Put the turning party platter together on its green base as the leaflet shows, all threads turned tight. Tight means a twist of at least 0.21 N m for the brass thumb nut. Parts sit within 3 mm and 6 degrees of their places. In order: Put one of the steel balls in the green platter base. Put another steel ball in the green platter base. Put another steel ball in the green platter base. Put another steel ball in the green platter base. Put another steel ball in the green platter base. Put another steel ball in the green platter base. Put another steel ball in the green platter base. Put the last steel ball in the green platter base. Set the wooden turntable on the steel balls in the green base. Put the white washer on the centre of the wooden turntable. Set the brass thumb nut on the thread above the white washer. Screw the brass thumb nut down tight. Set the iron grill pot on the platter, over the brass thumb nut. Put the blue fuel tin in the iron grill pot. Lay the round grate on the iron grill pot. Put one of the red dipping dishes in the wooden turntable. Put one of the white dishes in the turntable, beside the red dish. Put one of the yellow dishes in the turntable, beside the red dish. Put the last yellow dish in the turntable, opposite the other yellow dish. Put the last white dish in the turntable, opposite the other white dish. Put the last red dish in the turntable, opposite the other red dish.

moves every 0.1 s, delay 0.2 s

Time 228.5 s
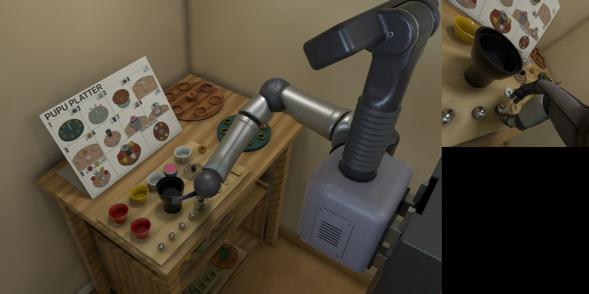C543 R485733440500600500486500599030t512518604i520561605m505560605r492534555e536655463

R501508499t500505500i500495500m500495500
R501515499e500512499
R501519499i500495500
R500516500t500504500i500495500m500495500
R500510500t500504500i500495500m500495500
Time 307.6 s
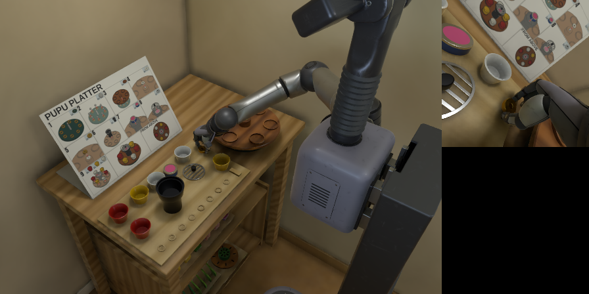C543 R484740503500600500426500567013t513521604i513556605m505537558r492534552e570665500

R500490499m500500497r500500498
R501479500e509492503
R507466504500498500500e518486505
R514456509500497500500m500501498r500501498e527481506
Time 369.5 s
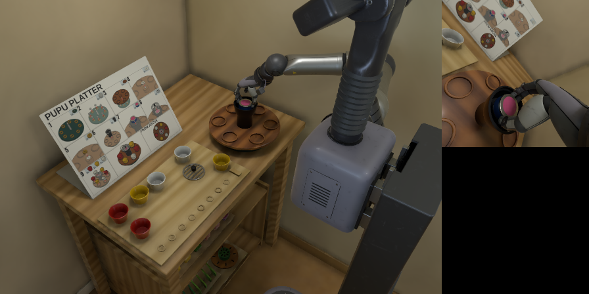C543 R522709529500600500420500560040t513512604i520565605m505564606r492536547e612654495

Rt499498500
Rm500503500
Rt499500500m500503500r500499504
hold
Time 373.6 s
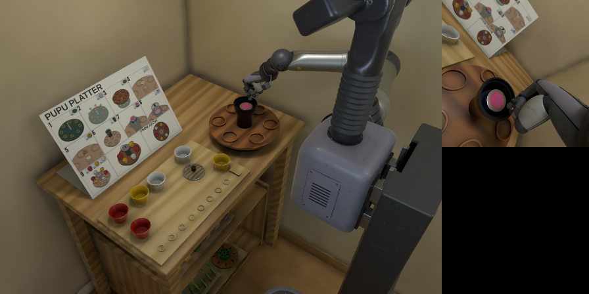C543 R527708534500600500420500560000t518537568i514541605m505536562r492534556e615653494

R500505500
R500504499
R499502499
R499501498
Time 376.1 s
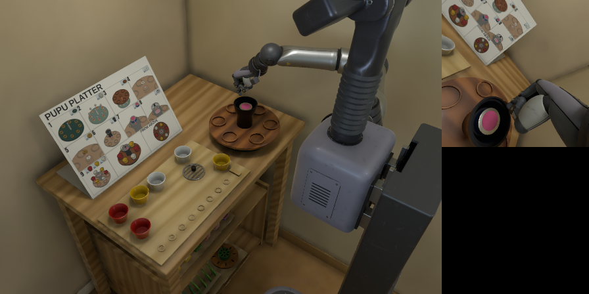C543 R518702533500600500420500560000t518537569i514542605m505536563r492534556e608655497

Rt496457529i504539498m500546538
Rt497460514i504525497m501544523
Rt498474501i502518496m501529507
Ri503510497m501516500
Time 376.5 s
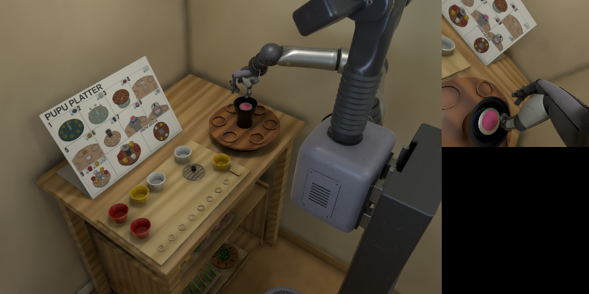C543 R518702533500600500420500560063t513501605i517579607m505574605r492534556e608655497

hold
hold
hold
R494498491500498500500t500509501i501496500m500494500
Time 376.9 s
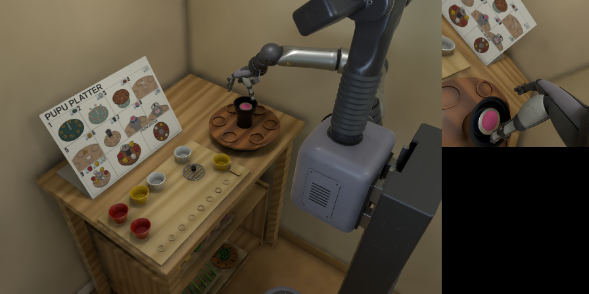C543 R518702533500600500420500560081t512490603i519586605m506589605r492534556e608655497

R487499481500496500500t500515501i500490500m500488500
R477503467500492500500t500514501m500488500
R469509455500488500500t500511500m500488500
R463515447500484500500t500511500i500494499m500488500
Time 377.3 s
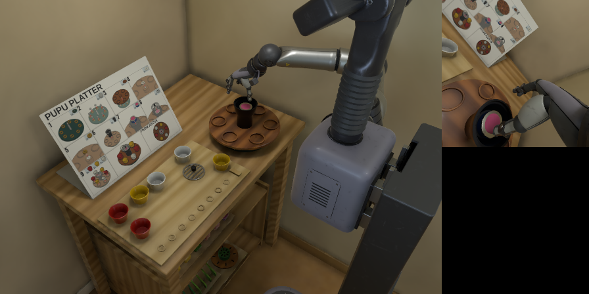C543 R515702529500600500418500557063t513503605i519576606m505580605r492534556e607655497

R460519442500482500500t500513500i500490500m500488500e472515507
R458520440500481500500t500511500i500489500m500488500e468519506
R458521439500480500500t500503500i500489500m500495500e465521505
R458521438500479500500t500503500i500495500m500495500e463520504
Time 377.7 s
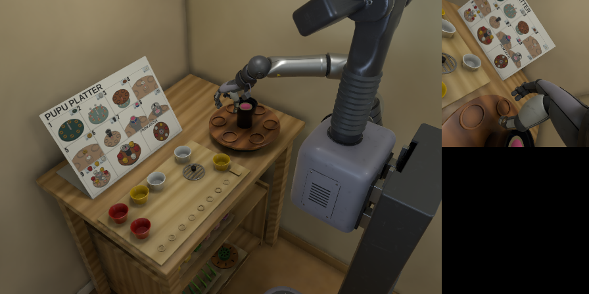C543 R503708512500600500409500542038t512516605i519567606m505565605r492534556e599659500

R458522438500479500500t500500499i500499500m500499500e459521502
R459524439500480500500t500506499i500499499m500496499r500500499e456523499
R460528441500481500500t500501500i500498500m500498500r501500500
R464533447500483501500t500503500i500497500m500498500r500500499
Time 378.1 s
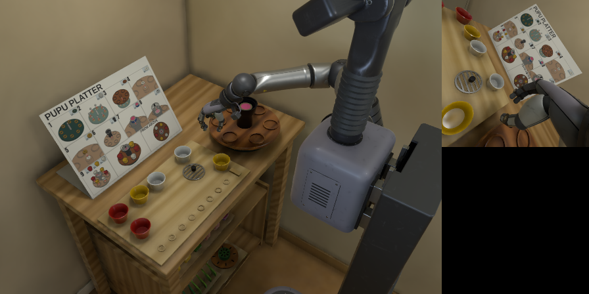C543 R490714494500600500402500521031t512518604i519562605m505561605r492534555e587666501

R469538455500486501500t501506499i500495499m500497499r500500498
R479538468500490501500t500499500i500499500m500499500r499500500
R487534480m500501500r500500501
R494522490
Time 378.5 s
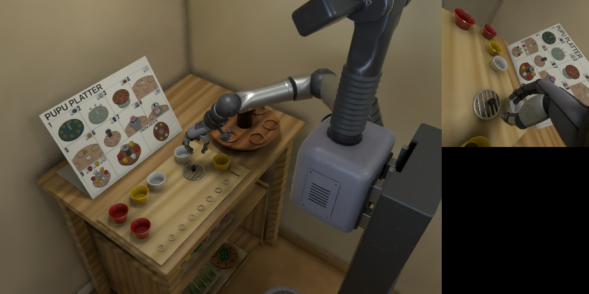C543 R479727479500600500400500504024t513522604i519558605m505558605r491534554e575672499

R498512495
hold
hold
R500500499
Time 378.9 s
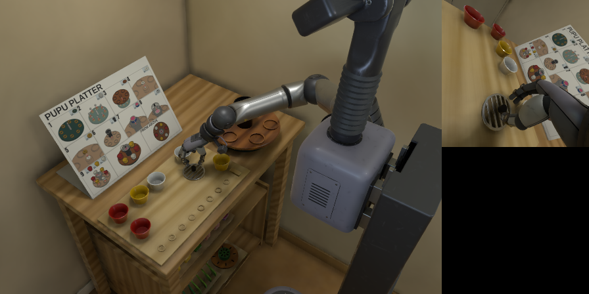C543 R478731477500600500400500503028t512519604i519559605m505560605r492534555e573675498

hold
R500501499t500504500i500496500m500496500
R499507500t500505500i500495500m500495500
R499515500i500495500e498509496
R499517500t500504500i500495500m500495500
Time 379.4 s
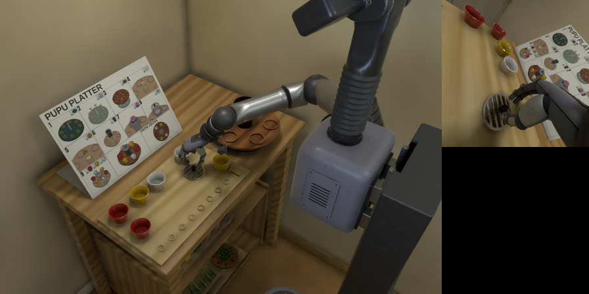C543 R478732477500600500400500503022t512522604i520556605m505557605r492534555e572675497

R499515500t500504500i500495500m500495500
R499510499i500495500m500495500
R500505499t500504500i500494500m500495500
Rt500499500i500499500m500495500
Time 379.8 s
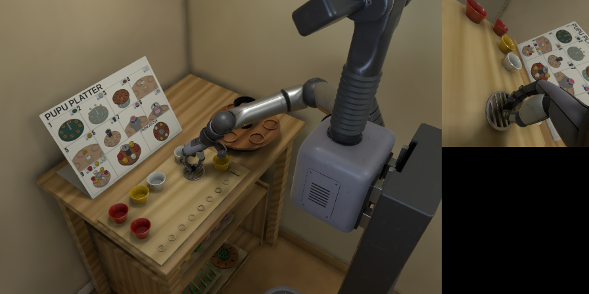C543 R478737478500600500400500503013t513526604i520551606m505551605r492534555e572677496

Rm500495500
Rt501504499i500496499m500499499
Rt501511497i499494498m500499498r500500499
Rt501513497i499493498m500498498r500500497
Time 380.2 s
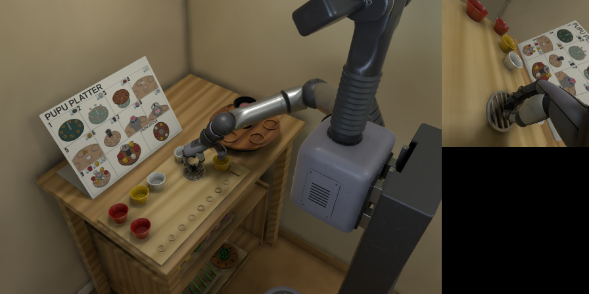C543 R478737478500600500400500503011t512525605i520549606m505547605r492534555e572678496

hold
hold
Rm499496499r500500498
R500498499i499492498r500500498
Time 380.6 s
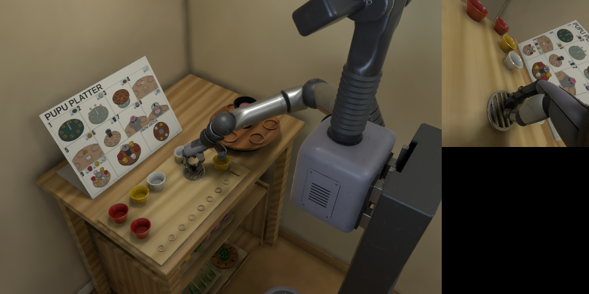C543 R478737478500600500400500503009t512527604i520549606m506548605r492534552e572678496

R500489499r500500498
R500476500500501499500t502511496i498492497r500500498
R502461502500506500500m500497498r500500498
R504451505500512500500t503512496r500500498e506484507
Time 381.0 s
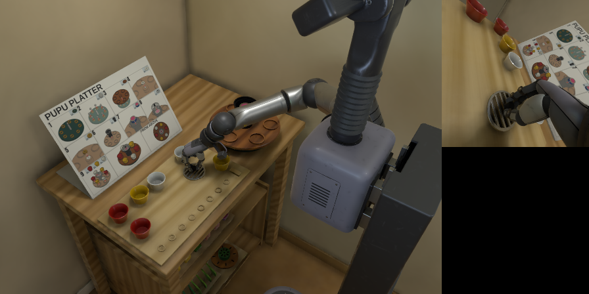C543 R478735478500600500400500503008t512528604i521549606m505547605r492534550e572676497

R509448509500518500500i498491496r500501498e509485506
R512449513500523500500t503513496i498490496m500496498
R516455518501525500500
R519460521501526500500r500501499
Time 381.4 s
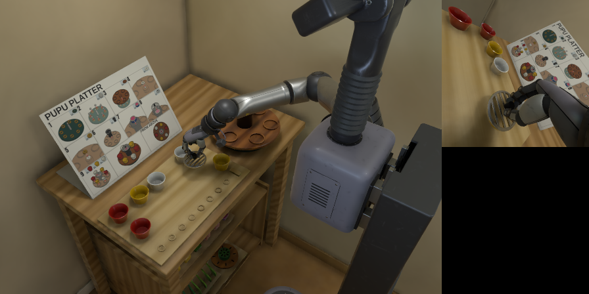C543 R480720480500600499402500519008t512528604i520549606m505547604r492535548e575672499

R522467524500526500500
R523472526500527500500
R525479528500527500500e518493502
R526483530500527499500
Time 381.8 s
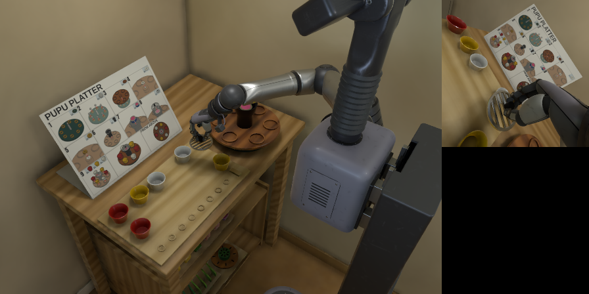C543 R487708489500600500413500548008t512528604i520549606m505547604r492536547e580667500

R526487530500526499500
R527489530500526499500
R527490530501527500500
R527490531501527500500
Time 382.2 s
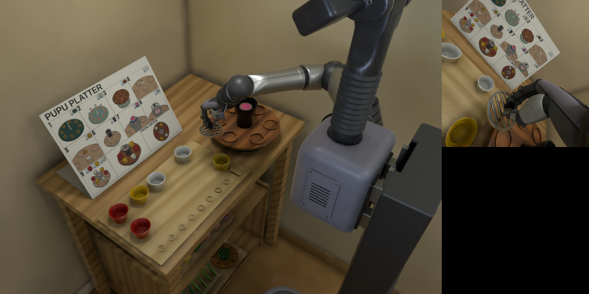C543 R494705497500600499427500568008t512528604i520549606m505547604r492536547e585665501

R527489531501527500500
R528489532500526500500
R528490532500526500500
R529490533500527500500e514495499
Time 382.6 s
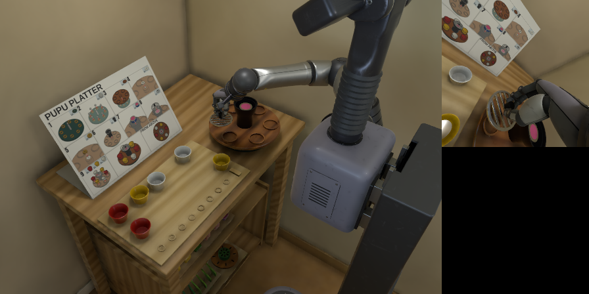C543 R504702508500600500452500588008t512528604i520549606m505547604r492536547e590662501

R530490534500527500500e512498498
R531491535500527500500e513497498
R533495537500526499500i497489496m500497499
R533500537501525499500
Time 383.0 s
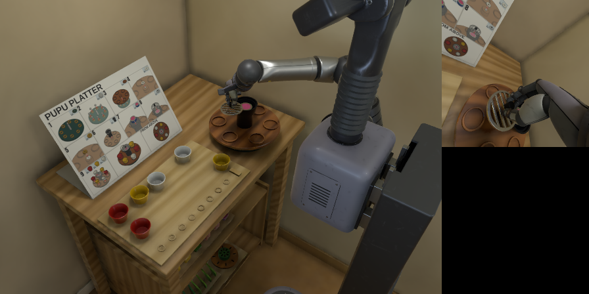C543 R512699517499600499476500597008t512528604i520549606m505547604r492536547e594660500

R527508530501519500500
R519514521501512500500
R510513511500506500500
hold
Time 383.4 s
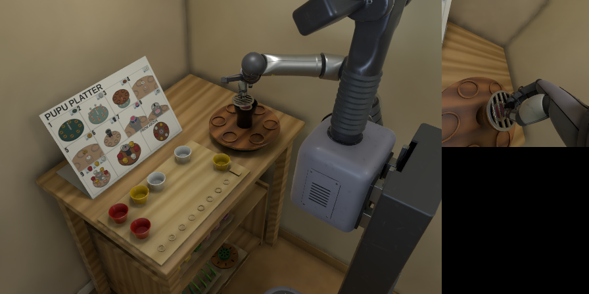C543 R521701528500600500498500600008t512528604i519549606m505547605r492536547e598659500

hold
hold
hold
R500499499501500500500
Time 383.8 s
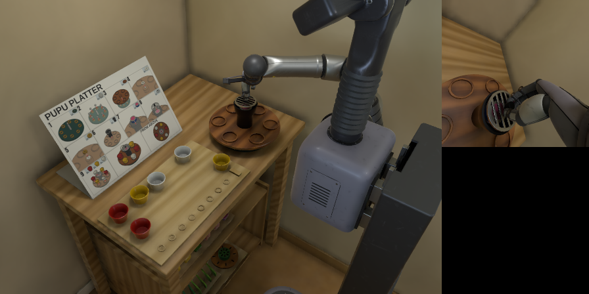C543 R522703529500600500500500600008t512528604i519549606m505547605r492536547e598659500

R500499498504503500500
R501500496506505501500
R500502496
R500504497
R500505498502501500500
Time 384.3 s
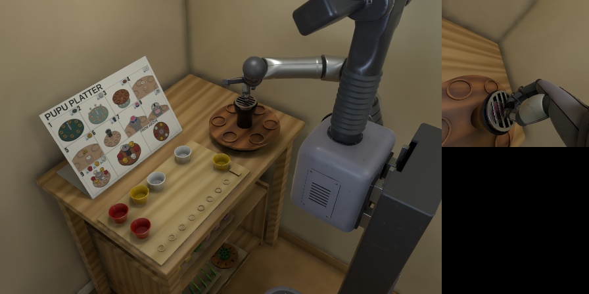C543 R522703529499600504504496600008t512528604i519549606m505547605r492536547e598660500

R500506499
R500506499
R500505499
R500503499
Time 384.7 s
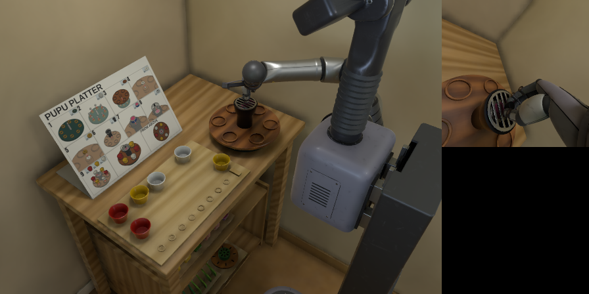C543 R522705529499600506505495600008t512528604i519549606m505547605r492536547e598660500

hold
Rt501513496m500498499
hold
hold
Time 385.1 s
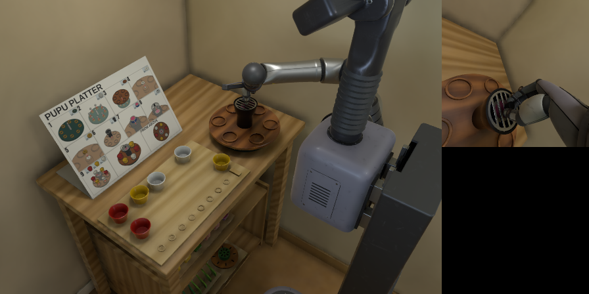C543 R522706529499600506505494600008t512528604i519549606m505547605r492536547e598661500

R500501499t501507498i499494498m500499499
R500502499t501500500i500501500m500499500
Rt501498500i500502500m500501500
Rt501497500i500503500m500503500
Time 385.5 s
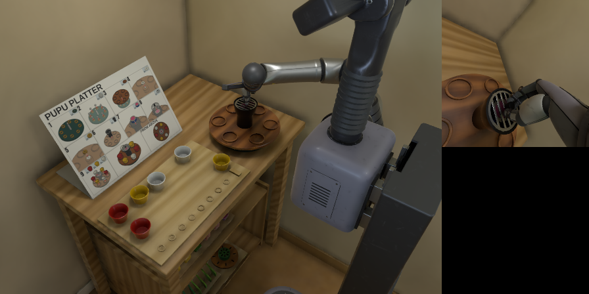C543 R522707529499600506505494600009t512527604i520550606m505548605r492536547e598661500

Rt500496500i500503500m500504500
R499498499t500492500i500509499m500509500r500499502
R499494499t500485500i500516499m500517500r500499504
R499487498t500479500i500522499m500523500r500500505
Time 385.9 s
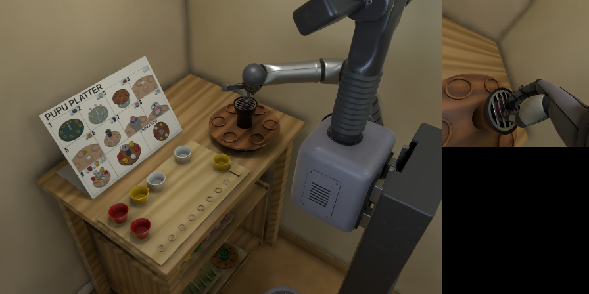C543 R523707529499600506505494600018t512523604i520554606m505552605r492535547e598661500

R497476494500498500500t500480500i500520500m500522500r500499505
R493467488500495500500i500513500r500499504
R482470474500490500500r500499503e490500502
R472481459500486499500r500500502e480506503
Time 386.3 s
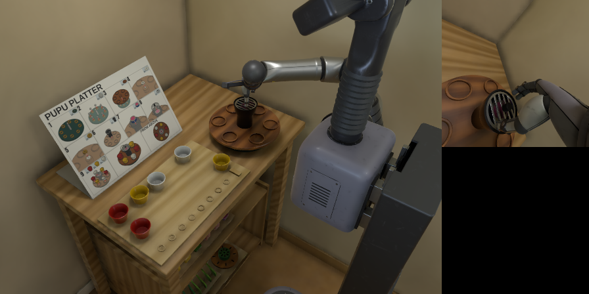C543 R522702527499600506503494600064t512501605i520578605m505577605r492534553e598659500

R463495447499482499500
R459505442499480499500t501500500
R458510440499479499500
R458513439500478499500
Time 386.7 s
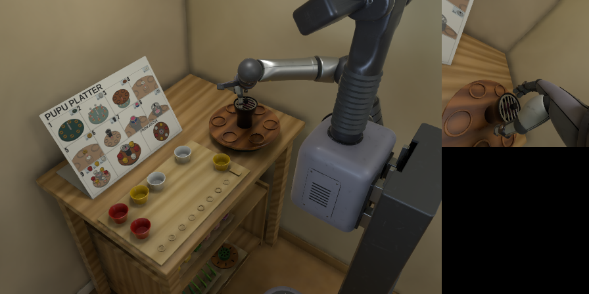C543 R512698514499600505487495599068t512498604i520580605m505579605r492534555e591661501

R458514438499477500500e461515498
R457514439499476500500e458516495
R457514439499475500500e458517493
R457514439499475499500e457515491
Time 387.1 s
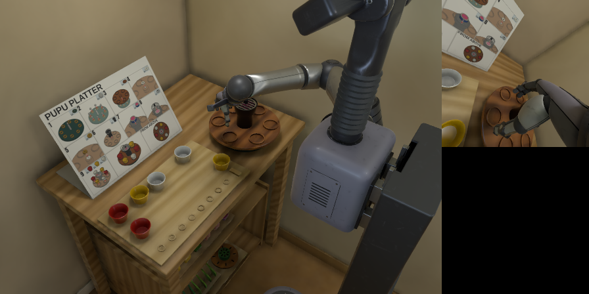C543 R497703493499600504460496592068t513499604i520580605m505579605r492534555e578666501

R458514438499474499500e456514488
R458514438499474499500e456512486
R458514438499474500500e456512483
R458513439499475500500e456510481
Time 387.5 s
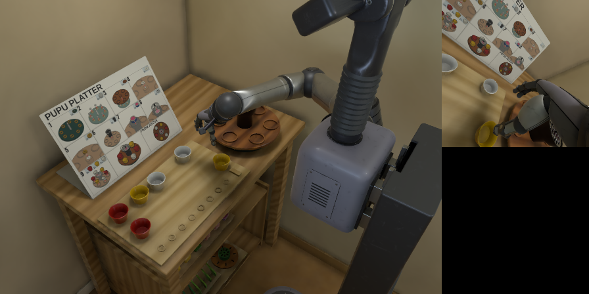C543 R485707477499600503440497580068t513499604i520580605m505579605r492534555e565670498

R458513439500475500500e456509478
R458513439500475500500e457508476
R458514438500475500500e457507473
R458514439499476500500e458507470
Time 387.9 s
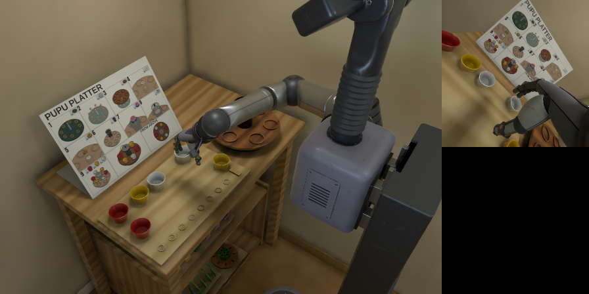C543 R472711459499600502421498561068t513499604i520580605m505579605r492534555e551673491

R458514439499476500500e459506467
R458514439499477499500e460505464
R458514439499478499500e461503461
R459515439499479500500e463503458
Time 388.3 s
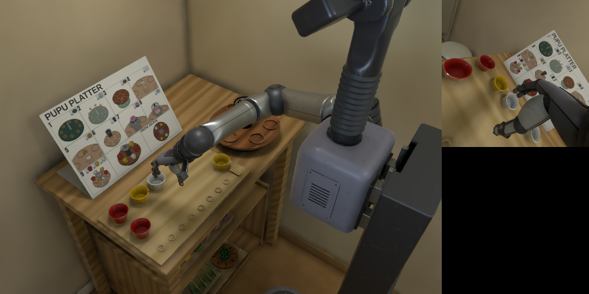C543 R457716438500600501407499536068t513499604i520580605m505579605r492534555e538675482

R462519444499481500500e468504457
R467524451499483500500e474506459
R477528465500488500500e484509468
R486527479
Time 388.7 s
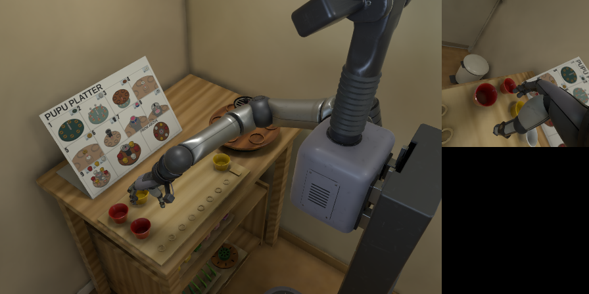C543 R447721423501600500402501518068t513499604i520580605m505579605r492534555e527676469

R494520490500497501500
hold
hold
hold
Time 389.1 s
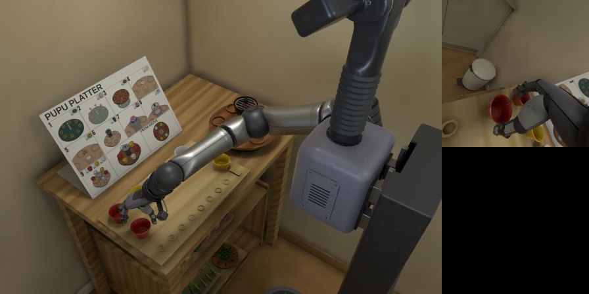C543 R443728418500600500401500512068t513499604i520580605m505579605r492534555e525679463

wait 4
R501500500
hold
hold
R501508500t500506500i500495500m500494500
R502515500
